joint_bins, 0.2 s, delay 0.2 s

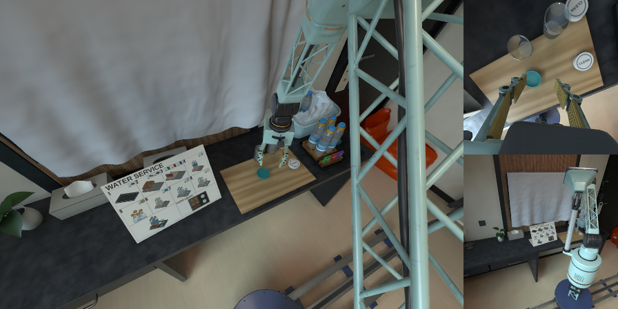R joints -29 44 114 -3 22 12, 649 330 96, 1 -2 -100, 32 -95 2, 82. Torso joints 124. Base. Camera 49 245 820, 58 30 -76, 46 -89 0

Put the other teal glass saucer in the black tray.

127 131 129 128 125 129 119 128 128 128 128
